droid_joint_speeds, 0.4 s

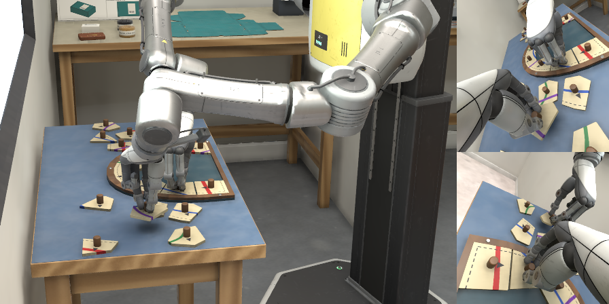R joints 95 19 -100 75 -102 33 -141, 610 170 29, 0 0 -100, 66 75 0, 11, tips 16 36 134, 26 63 136, 7 64 135, -11 45 63. L joints 59 47 -42 65 102 -83 -66, 728 294 55, 0 0 -100, -3 100 0, 7, tips 16 -38 134, 25 -62 135, 6 -60 136, -11 -44 66. Torso joints 662. Base. Camera 1172 1552 679, -41 -84 -36, -90 44 1

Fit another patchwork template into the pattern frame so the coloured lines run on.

[0.10, 0.13, 0.04, 0.15, 0.06, 0.06, -0.01, 0.71, -0.003, -0.016, -0.002, 0.000, 0.020, 0.000, 0.000, 0.019, 0.000, 0.000, -0.004, 0.018, -0.17, 0.25, -0.15, 0.90, -0.36, 0.65, 1.36, 1.00, 0.000, -0.002, -0.002, -0.001, 0.003, 0.000, 0.000, 0.000, 0.000, 0.000, 0.000, -0.002, -0.004, 0.000, 0.000, 0.000]
